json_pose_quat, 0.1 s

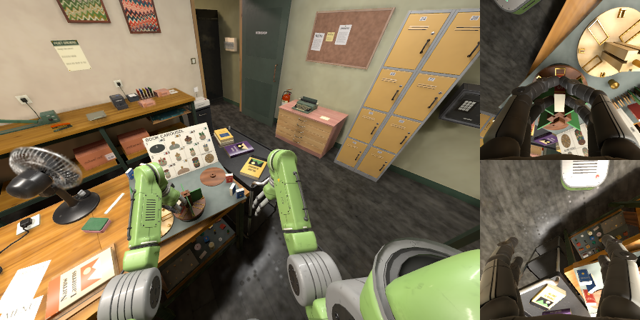R 470 -247 210, 0 0 -100, 0 100 0, 126, tips 18 -74 147, 18 74 147, -18 74 147, -18 -74 147. L 585 157 179, 17 -9 -98, 46 89 0, 0, tips 19 5 146, 18 -8 146, -18 -15 146, -18 15 146. Base. Head -14 40. Camera 118 -20 803, 74 -18 -64, -24 -97 0
{"right": {"position": [0.470, -0.247, 0.210], "rotation": [0.001, 0.000, -1.000, 0.000], "gripper": 0.126, "thumb": [0.018, -0.074, 0.147], "index": [0.018, 0.074, 0.147], "middle": [-0.018, 0.074, 0.147], "ring": [-0.018, -0.074, 0.147]}, "left": {"position": [0.585, 0.157, 0.179], "rotation": [0.092, 0.237, 0.967, -0.024], "gripper": 0.000, "thumb": [0.019, 0.005, 0.146], "index": [0.018, -0.008, 0.146], "middle": [-0.018, -0.015, 0.146], "ring": [-0.018, 0.015, 0.146]}, "base": [0.000, 0.000, 0.000], "head": [-0.238, 0.698]}

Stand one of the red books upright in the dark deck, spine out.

{"right": {"position": [0.469, -0.247, 0.210]}, "left": {"position": [0.587, 0.156, 0.168], "rotation": [0.093, 0.235, 0.967, -0.025], "thumb": [0.019, 0.002, 0.144], "index": [0.018, -0.004, 0.145], "middle": [-0.018, -0.010, 0.145], "ring": [-0.018, 0.009, 0.145]}}
